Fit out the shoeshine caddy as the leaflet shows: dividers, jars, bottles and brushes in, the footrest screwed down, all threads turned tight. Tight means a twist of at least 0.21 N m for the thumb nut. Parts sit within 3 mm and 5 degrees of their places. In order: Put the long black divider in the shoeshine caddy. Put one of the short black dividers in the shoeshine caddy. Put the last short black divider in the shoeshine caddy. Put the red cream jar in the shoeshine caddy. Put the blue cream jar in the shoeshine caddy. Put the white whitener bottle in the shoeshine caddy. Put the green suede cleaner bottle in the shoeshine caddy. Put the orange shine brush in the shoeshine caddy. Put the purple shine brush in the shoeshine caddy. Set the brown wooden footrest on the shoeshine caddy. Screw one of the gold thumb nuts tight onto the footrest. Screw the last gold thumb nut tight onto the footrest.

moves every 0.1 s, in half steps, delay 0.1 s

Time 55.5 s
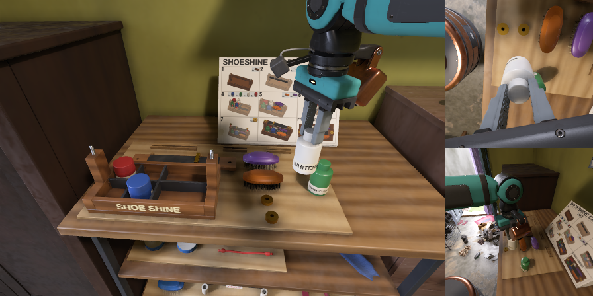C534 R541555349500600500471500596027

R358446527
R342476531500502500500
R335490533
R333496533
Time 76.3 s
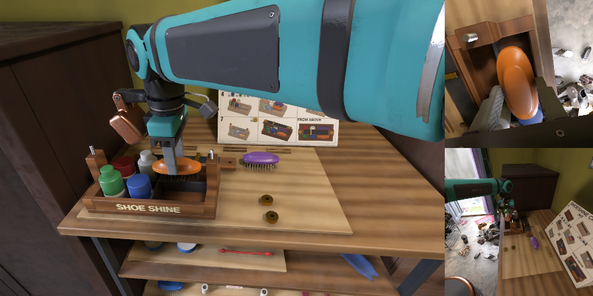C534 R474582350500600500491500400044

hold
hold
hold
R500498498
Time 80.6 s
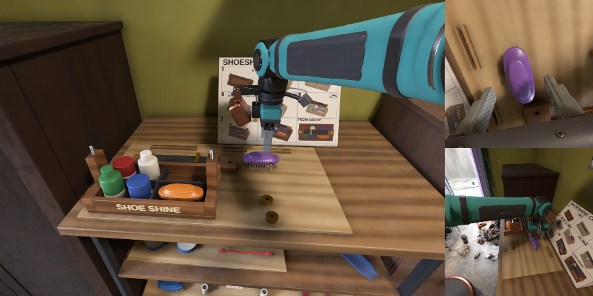C534 R530590388500600500491500400066

hold
hold
R500514498
R500530498
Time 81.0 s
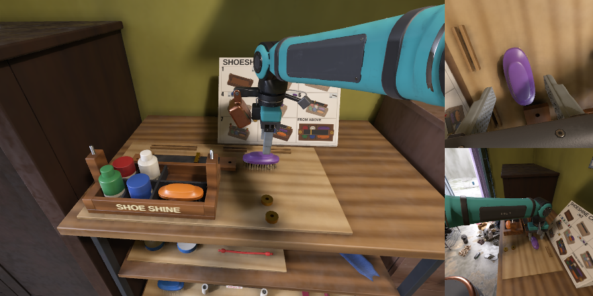C534 R530591388500600500491500400066

R500542498
R500542500
R502538498
R502532498
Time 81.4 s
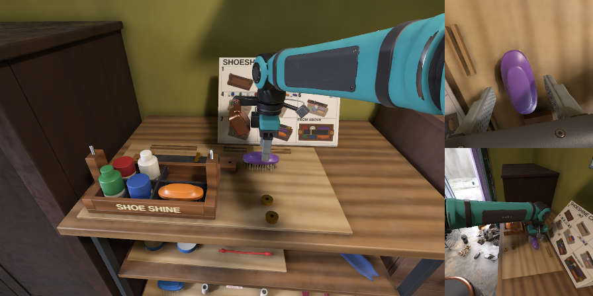C534 R530598388500600500491500400066

R502522498
hold
hold
R500498498500498500460
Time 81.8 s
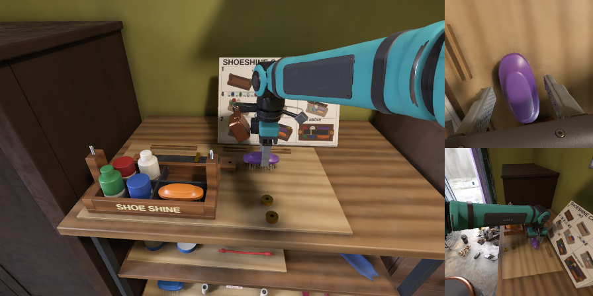C534 R530601388500600500491500400066

R500496498500498500460
R500496498500500500460
R502496498500500500490
R502496498500500500490
R502496498500500500490
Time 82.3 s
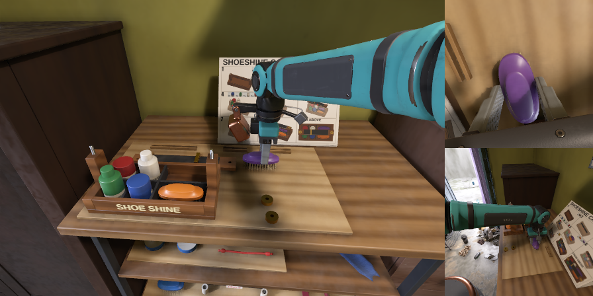C534 R530601388500600500492500400044

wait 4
R500472498
R500444498
R502404496
R502374496
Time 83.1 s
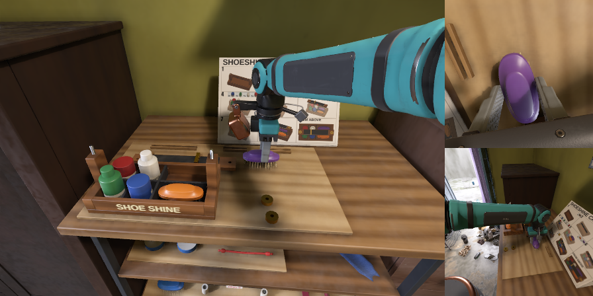C534 R530597388500600500492500400044

R502354496
R494352495
R462380481
R423414466
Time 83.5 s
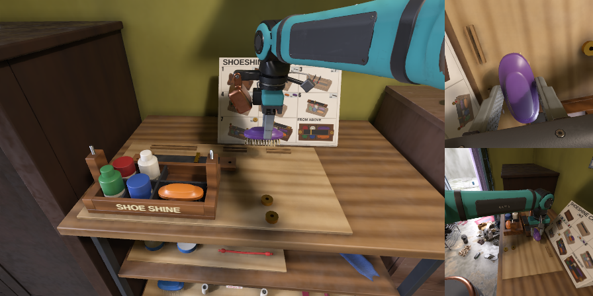C534 R529574388500600500492500400044

R385452449
R365476441
R358490438
R356494436
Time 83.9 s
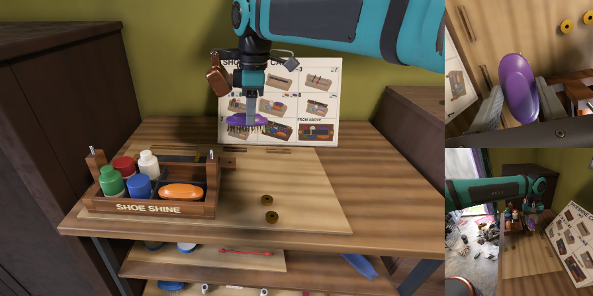C534 R511566380501600500492500400044

R354496436
R356500438
R375518446
R402542456
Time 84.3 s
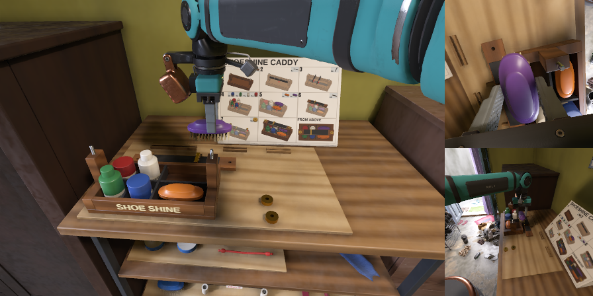C534 R488566371501600500492500400044

R439572471500500502500
R471590484
R491590493
R498578496
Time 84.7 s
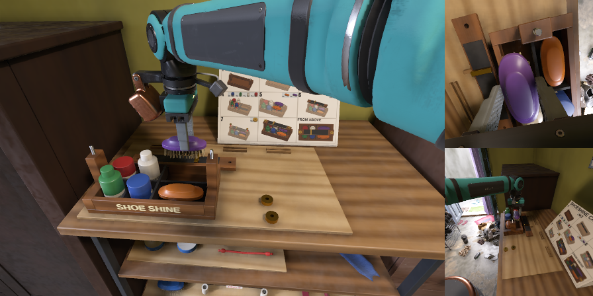C534 R478578366500600500492500400044

R500550496
hold
hold
R502498498
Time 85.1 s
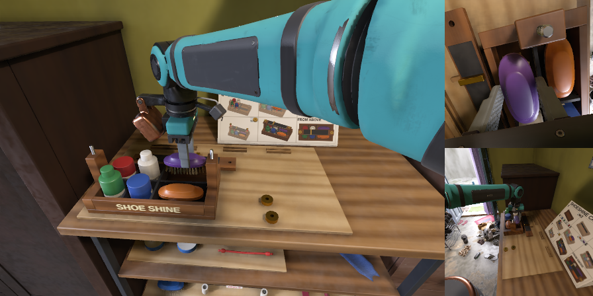C534 R477587366500600500492500400044

hold
hold
R500516498
R500534498
R500550498
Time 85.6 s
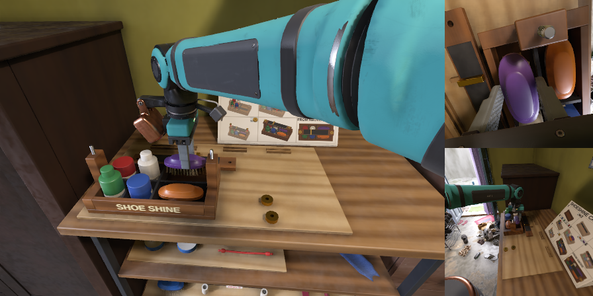C534 R477589366500600500492500400044

R500552498
R502538498
hold
hold
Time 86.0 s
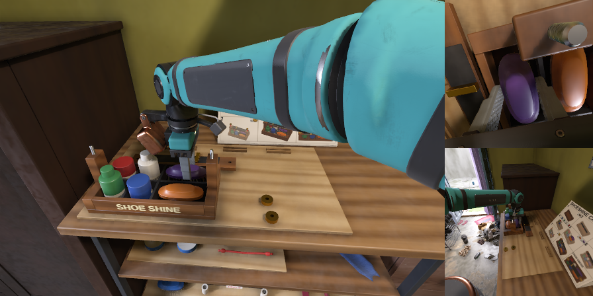C534 R477597366500600500492500400044

hold
hold
R500498498500500500514
R500498498500500500510
hold
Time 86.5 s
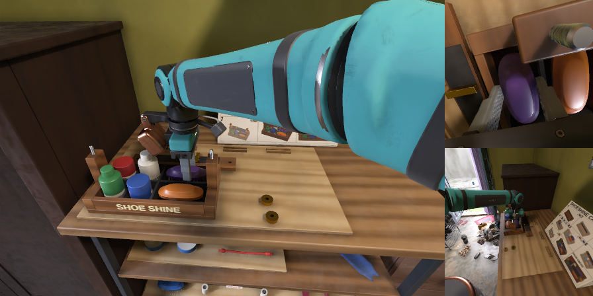C534 R477597366500600500492500400055

hold
R502484498
R502460498500502500500
R500434502500518500500
R499416508500544500500
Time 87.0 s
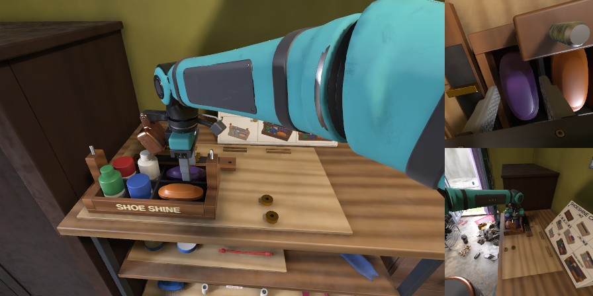C534 R477594366500600500491500400054

R496428517500574500500
R494456521500598500500
R493484525500612500504
R491502528500620500500
